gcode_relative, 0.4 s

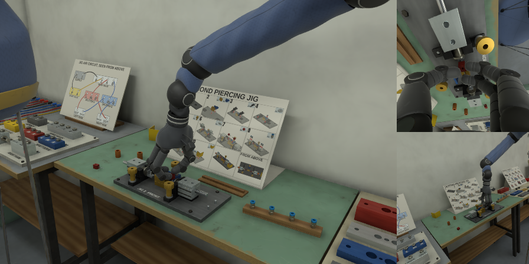R 521 -287 62, 11 17 -98, -76 65 3, 4, tips 0 -16 159, 15 13 161, -15 8 158. Base. Camera -317 -604 521, 91 25 -34, 27 -96 2

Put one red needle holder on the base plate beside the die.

G91 G1 X-0.4 Y-0.7 Z-2.4 A1.8 B-1.1 C-0.4 S0.0
